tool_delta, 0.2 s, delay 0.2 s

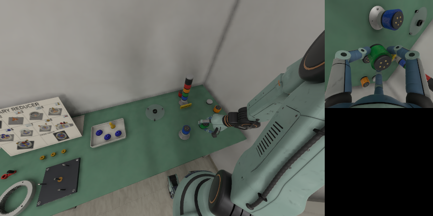R 261 607 314, -40 86 32, -31 -45 84, 45, tips 0 -30 145, 26 14 145, -28 16 146. Base. Camera 748, 0 81 59, 100 0 0

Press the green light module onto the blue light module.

R584543507522509467485t500521491i471486485m530483483 B500500500
